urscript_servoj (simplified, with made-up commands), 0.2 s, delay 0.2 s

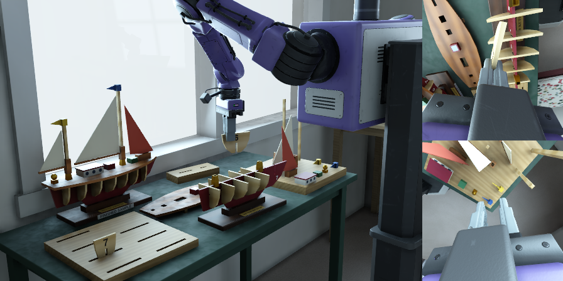R joints 111 63 60 94 -53 -94 1, 524 -368 281, 0 0 -100, 81 -58 0, 24. L joints 124 20 43 108 -48 -60 -26, 451 92 240, 0 0 -100, -95 31 0, 5. Torso joints 831. Base. Camera -640 1109 598, 74 -63 -24, -66 -75 -2
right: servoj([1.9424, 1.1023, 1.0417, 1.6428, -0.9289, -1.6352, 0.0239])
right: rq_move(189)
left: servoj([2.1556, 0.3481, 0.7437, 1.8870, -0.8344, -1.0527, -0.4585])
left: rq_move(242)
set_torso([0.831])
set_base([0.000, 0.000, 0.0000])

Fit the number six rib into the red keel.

right: servoj([1.9413, 1.1019, 1.0416, 1.6427, -0.9297, -1.6336, 0.0235])
left: servoj([2.0122, 0.2373, 0.9179, 1.8000, -0.8876, -1.1552, -0.8773])
left: rq_move(255)
set_base([0.000, 0.000, 0.0002])
